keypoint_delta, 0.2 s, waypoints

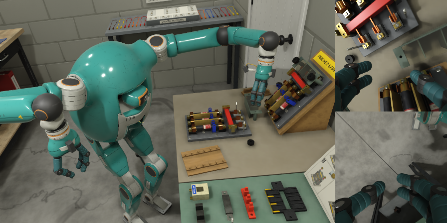R -345 600 565, 0 100 0, 63 0 78, 17, tips 0 -17 145, 12 16 146, -12 16 147. L 304 658 933, -13 97 -19, 52 22 82, 57, tips 0 37 146, 12 -37 147, -12 -36 147. Base. Camera 772, -6 59 81, 99 11 0

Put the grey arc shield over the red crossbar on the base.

R500500500503499504497499497t500501500i500499500m500499500 L500499512523498508479507533t500500500i500499500m500499500 B500500500
